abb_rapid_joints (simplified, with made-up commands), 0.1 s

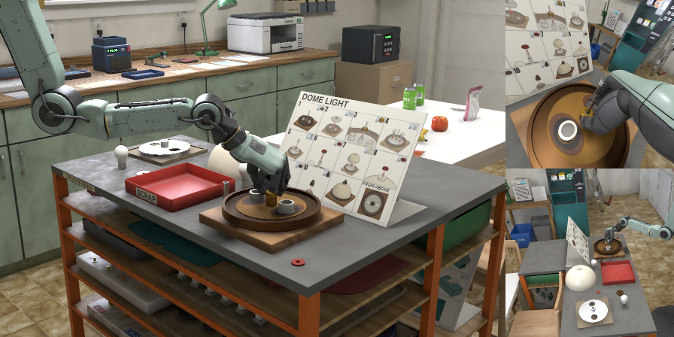R joints 21 9 86 6 -55 22, 652 -159 90, 20 26 -94, 79 -61 0, 12, tips 20 34 149, 21 76 150, 8 54 76, -13 51 67. Torso joints 836. Base. Camera 147 -1456 606, 32 90 -31, 94 -34 -1
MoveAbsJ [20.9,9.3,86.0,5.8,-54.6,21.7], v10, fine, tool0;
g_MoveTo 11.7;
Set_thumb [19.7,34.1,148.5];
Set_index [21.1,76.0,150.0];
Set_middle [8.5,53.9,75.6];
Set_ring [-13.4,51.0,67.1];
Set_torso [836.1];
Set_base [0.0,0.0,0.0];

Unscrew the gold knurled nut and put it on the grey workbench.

MoveAbsJ [24.8,11.8,82.8,18.3,-57.2,2.9], v500, fine, tool0;
g_MoveTo 0.0;
Set_thumb [20.5,47.2,145.3];
Set_index [22.5,63.8,146.6];
Set_middle [8.4,53.7,76.2];
Set_ring [-13.4,51.1,67.0];
